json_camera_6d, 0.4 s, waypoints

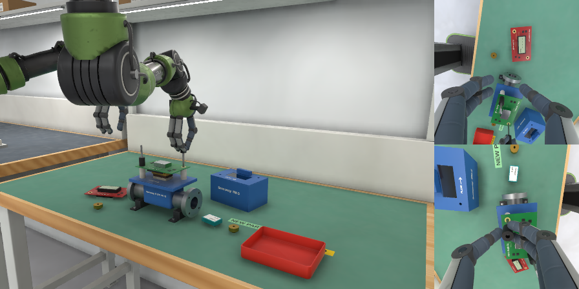R -97 4 961, 0 98 21, -53 18 -83, 8, tips 0 -14 145, 12 10 146, -12 12 146. L -317 -53 1007, -1 98 20, 38 -19 91, 42, tips 0 30 146, 12 -29 147, -12 -29 147. Base. Camera 404, 0 -98 -21
{"right": {"position": [-0.097, 0.004, 0.961], "rotation": [0.845, 0.118, -0.521, -0.534, 0.178, -0.827], "gripper": 0.008, "thumb": [0.000, -0.014, 0.145], "index": [0.012, 0.010, 0.146], "middle": [-0.012, 0.012, 0.146]}, "left": {"position": [-0.317, -0.053, 1.007], "rotation": [-0.927, -0.081, 0.367, 0.376, -0.187, 0.908], "gripper": 0.042, "thumb": [0.000, 0.030, 0.146], "index": [0.012, -0.029, 0.147], "middle": [-0.012, -0.029, 0.147]}, "base": [0.000, 0.000, 0.000]}

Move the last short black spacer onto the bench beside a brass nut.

{"right": {"position": [-0.057, -0.036, 0.940], "rotation": [0.795, 0.130, -0.592, -0.606, 0.164, -0.778], "gripper": 0.000, "thumb": [0.000, -0.009, 0.143], "index": [0.012, 0.007, 0.145], "middle": [-0.012, 0.006, 0.144]}, "left": {"position": [-0.317, -0.053, 1.007], "rotation": [-0.927, -0.081, 0.367, 0.376, -0.187, 0.908], "gripper": 0.043, "thumb": [0.000, 0.030, 0.146], "index": [0.012, -0.030, 0.147], "middle": [-0.012, -0.030, 0.147]}, "base": [0.000, 0.000, 0.000]}
